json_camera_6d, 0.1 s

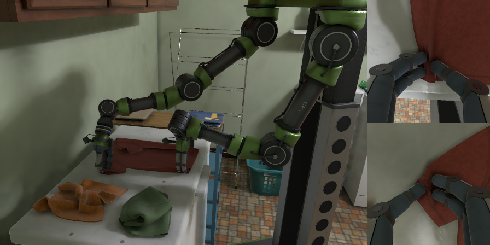R -322 185 1256, -2 93 36, 22 -34 91, 9, tips 0 -14 145, 12 13 146, -12 12 146. L -3 185 1270, -2 93 36, 22 -35 91, 5, tips 0 12 145, 12 -11 147, -12 -11 146. Base. Camera 1496, 2 -93 -36
{"right": {"position": [-0.322, 0.185, 1.256], "rotation": [-0.975, -0.096, 0.200, 0.221, -0.344, 0.913], "gripper": 0.009, "thumb": [0.000, -0.014, 0.145], "index": [0.012, 0.013, 0.146], "middle": [-0.012, 0.012, 0.146]}, "left": {"position": [-0.003, 0.185, 1.270], "rotation": [-0.976, -0.099, 0.194, 0.217, -0.349, 0.912], "gripper": 0.005, "thumb": [0.000, 0.012, 0.145], "index": [0.012, -0.011, 0.147], "middle": [-0.012, -0.011, 0.146]}, "base": [0.000, 0.000, 0.000]}

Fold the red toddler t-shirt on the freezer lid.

{"right": {"position": [-0.320, 0.186, 1.262], "rotation": [-0.975, -0.095, 0.201, 0.222, -0.346, 0.912], "gripper": 0.002, "thumb": [0.000, -0.010, 0.145], "index": [0.012, 0.009, 0.146], "middle": [-0.012, 0.008, 0.146]}, "left": {"position": [-0.001, 0.187, 1.275], "rotation": [-0.976, -0.096, 0.195, 0.217, -0.347, 0.912], "gripper": 0.000, "thumb": [0.000, 0.008, 0.145], "index": [0.012, -0.006, 0.147], "middle": [-0.012, -0.006, 0.146]}, "base": [0.000, 0.000, 0.000]}
